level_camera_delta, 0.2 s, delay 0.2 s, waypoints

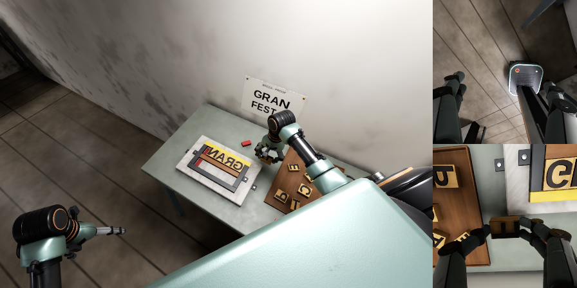R 227 718 438, 2 100 -1, -84 2 54, 45, tips 0 -31 145, 12 31 146, -12 31 146. L -382 674 97, 0 100 0, 91 0 40, 126, tips 0 75 145, 12 -74 147, -12 -74 147. Base. Camera 1676, 0 81 58, 100 0 0

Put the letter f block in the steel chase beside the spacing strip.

R413500458492594495485t500512497i500489498m500489498 L499500500500500500500 B501500500
